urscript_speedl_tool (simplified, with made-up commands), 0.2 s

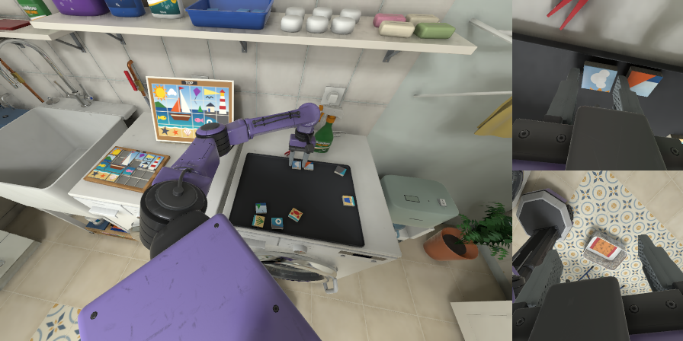R 519 145 -373, 0 100 0, 64 0 -77, 94. L 174 584 491, -4 98 -20, 99 1 -15, 43. Base. Head 50 52. Camera 609, 0 79 61, 100 0 0

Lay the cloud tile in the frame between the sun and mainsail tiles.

right: speedl(in_tool([0.000, 0.000, 0.000, 0.00, 0.00, 0.00]), a=5)
right: rq_move(0)
left: speedl(in_tool([0.000, 0.000, 0.000, -0.04, 0.01, 0.01]), a=5)
left: rq_move(246)
set_base([0.000, 0.000, 0.00])
set_head([0.00, 0.00])
